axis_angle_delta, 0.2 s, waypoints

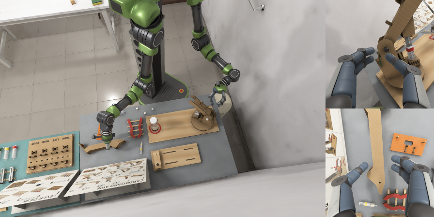R 82 -755 901, -19 -23 -95, -75 66 -1, 52, tips 0 -35 145, 12 34 147, -12 34 147. L 535 -156 969, 24 -97 0, -84 -21 -50, 24, tips 0 21 145, 12 -20 146, -12 -20 147. Base. Camera 534 -739 2096, -22 30 -93, 82 57 -1

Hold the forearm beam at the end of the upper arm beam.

right position: -0.1 0.0 0.0; rotation: -0.32 0.54 -0.77 0.3; gripper: 5.2; thumb: 0.0 -0.1 0.0; index: 0.0 0.0 0.0; middle: 0.0 0.0 0.0
left position: 0.0 0.0 0.0; thumb: 0.0 0.0 0.0; index: 0.0 0.0 0.0; middle: 0.0 0.0 0.0
base: 0.0 0.0 0.0
